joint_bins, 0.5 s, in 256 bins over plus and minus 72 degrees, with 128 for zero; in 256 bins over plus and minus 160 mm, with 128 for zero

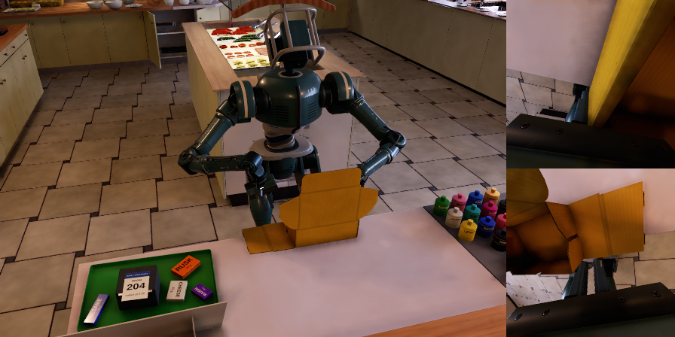R joints 34 48 -37 115 73 -95 50, 398 -194 877, 0 30 -95, -2 -95 -30, 12. L joints 57 29 -77 91 75 -94 59, 397 115 780, -27 0 -96, 0 -100 0, 9. Torso joints 386. Base. Camera 1646 -544 1790, -84 20 -50, 24 97 -2

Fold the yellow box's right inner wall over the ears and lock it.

79 159 160 123 167 170 90 1 128 128 128 128 128 128 128 0 128 128 128 128
